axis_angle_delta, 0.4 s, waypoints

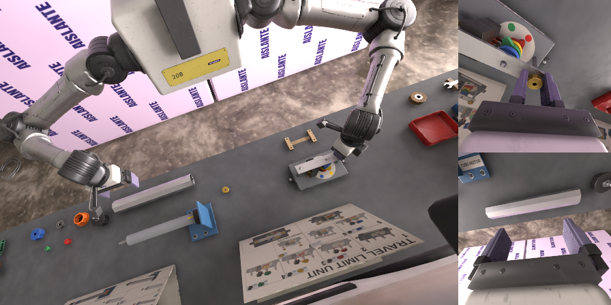R 315 -371 223, 0 0 -100, 0 -100 0, 94. L 418 374 113, 0 0 -100, -37 93 0, 26. Base. Camera 659 24 851, -46 -3 -89, 28 94 -18

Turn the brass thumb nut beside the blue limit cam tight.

right position: 0.0 0.0 0.0
left position: 0.0 0.0 0.0; rotation: 0.00 0.00 -1.00 38.2; gripper: 4.1
base: 0.0 0.0 0.0
